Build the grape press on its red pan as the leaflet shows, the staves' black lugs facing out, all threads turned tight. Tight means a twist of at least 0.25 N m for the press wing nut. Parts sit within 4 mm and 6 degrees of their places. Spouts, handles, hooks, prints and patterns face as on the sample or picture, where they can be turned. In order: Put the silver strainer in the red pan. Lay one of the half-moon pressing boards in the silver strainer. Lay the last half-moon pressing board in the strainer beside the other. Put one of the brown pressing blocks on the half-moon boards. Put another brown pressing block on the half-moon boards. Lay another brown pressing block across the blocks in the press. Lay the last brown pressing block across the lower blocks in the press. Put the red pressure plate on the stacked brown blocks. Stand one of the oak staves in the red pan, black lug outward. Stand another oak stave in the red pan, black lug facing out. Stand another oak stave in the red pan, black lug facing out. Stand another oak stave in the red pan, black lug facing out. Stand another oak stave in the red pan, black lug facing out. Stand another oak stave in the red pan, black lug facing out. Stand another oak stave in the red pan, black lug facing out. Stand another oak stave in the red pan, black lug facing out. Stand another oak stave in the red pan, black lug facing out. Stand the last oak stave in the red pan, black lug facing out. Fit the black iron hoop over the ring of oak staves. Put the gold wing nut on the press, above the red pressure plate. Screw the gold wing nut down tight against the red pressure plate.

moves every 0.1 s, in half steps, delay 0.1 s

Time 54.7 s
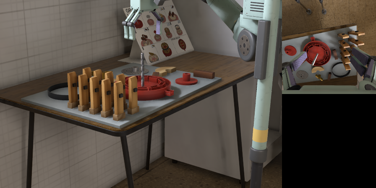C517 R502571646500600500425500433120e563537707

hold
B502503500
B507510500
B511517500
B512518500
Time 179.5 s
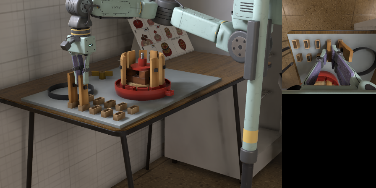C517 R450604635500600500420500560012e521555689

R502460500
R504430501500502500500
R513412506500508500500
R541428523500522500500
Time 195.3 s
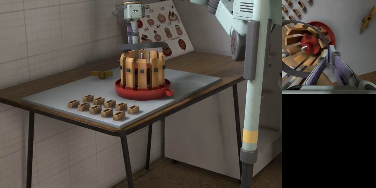C517 R493589707506598479474522594002e577550717

R500522498
R500518498
R500514498
R501510496
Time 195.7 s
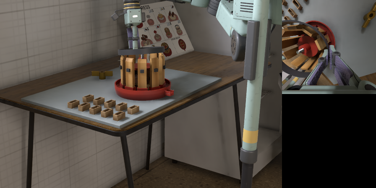C517 R493594707506598480477521595002e577552718

R503508494
R503506492
R504506491
R504506491500502500500
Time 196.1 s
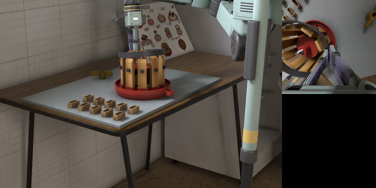C517 R493596706506598480476521595002e578553718

R503506492504502501500
R501504494511500504500
R501504494517498505500
R501502496519500507500
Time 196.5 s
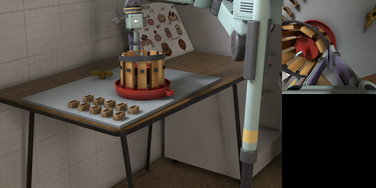C517 R493598704504599488476512596002e580551718

R500504498517500507500
R500504498509500504500
R502506498
hold
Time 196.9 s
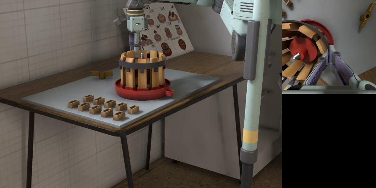C517 R494599704500600497476503597002e582549718

R500500500
hold
hold
R500502500502500500510
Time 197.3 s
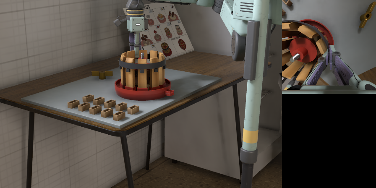C517 R494599704501600497476503597002e582550718

hold
R500500500500500500504
R500500500
hold
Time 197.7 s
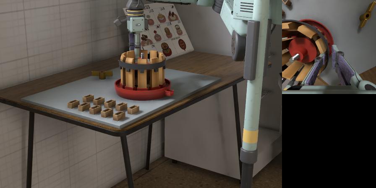C517 R494599704500600498476502597011e582549718

hold
R500498500
R500492500
R500482500
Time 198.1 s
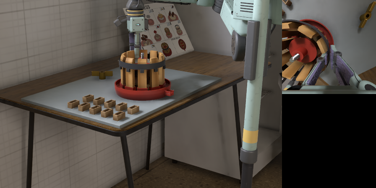C517 R494598704500600498476502597007e582549718

R500468500
R500454500
R498426502
R491414506500502500537
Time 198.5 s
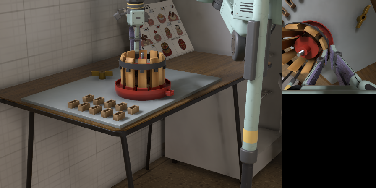C517 R494591704500600498476502597007e582547717

R469452525500508500500
R443506547500514500500
R429550557500516498500
R429564557502516500500
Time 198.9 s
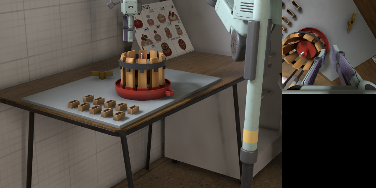C517 R485584710500600497483503599024e575542714

R429570555504516501500
R429572557504516501500
R429574557504516501500
R431572555504516503500
